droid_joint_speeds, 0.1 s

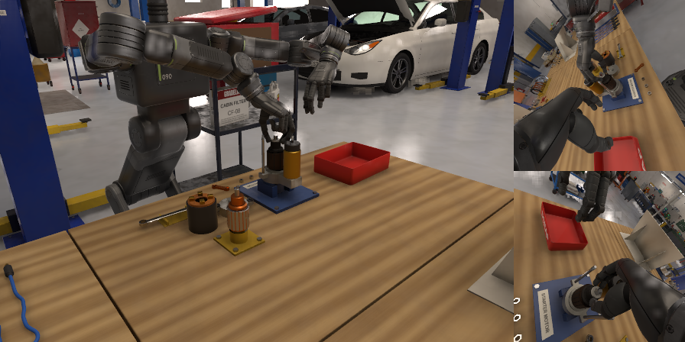R joints 103 19 -110 104 -117 49 -118, 464 49 976, 0 0 -100, 80 61 0, 25, tips 15 26 124, 24 65 126, 6 67 126, -10 40 66, -21 39 60. L joints 74 59 -62 96 107 -77 -43, 460 240 1032, 0 0 -100, -21 98 0, 64, tips 15 -8 124, 23 -86 126, 6 -87 125, -10 -40 66, -21 -39 59. Torso joints 324. Base. Camera 1147 -740 1312, -64 66 -39, 72 69 -2

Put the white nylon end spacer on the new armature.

[0.00, 0.00, 0.00, 0.00, 0.00, 0.00, 0.00, 0.94, 0.000, 0.016, -0.001, 0.000, 0.000, 0.000, 0.000, 0.000, 0.000, 0.000, 0.000, -0.010, 0.004, 0.000, -0.016, 0.00, 0.00, 0.00, 0.00, 0.00, 0.00, 0.00, 0.33, 0.000, 0.000, 0.000, 0.000, 0.000, 0.000, 0.000, 0.000, 0.000, 0.000, 0.000, 0.000, 0.000, 0.000, 0.000, 0.000, 0.000, 0.000, 0.00]
